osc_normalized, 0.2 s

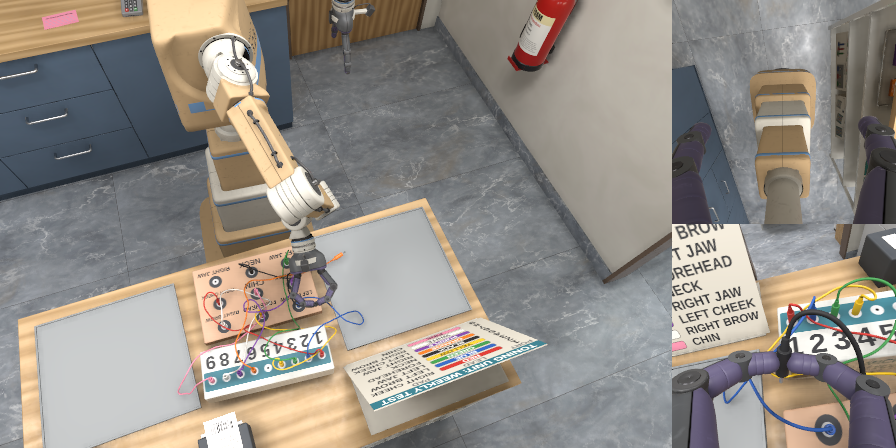R 112 -685 158, 0 -82 -57, -98 12 -17, 5, tips 0 -11 129, 0 10 130. L 347 -18 348, 0 0 -100, 0 -100 0, 126, tips 0 75 146, 0 -74 147. Base. Camera 21 -1063 1310, 15 45 -88, 97 -26 3

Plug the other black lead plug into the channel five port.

[-0.264, -0.183, -0.003, -0.174, 0.090, 0.052, 1.00, 0.000, 0.000, 0.000, 0.000, 0.000, 0.000, 0.000, 0.000, 0.000, 0.000, 0.000, 0.000, -1.00, 0.000, 0.000, 0.000, 0.000, 0.000, 0.000, 0.000, 0.000, 0.000]
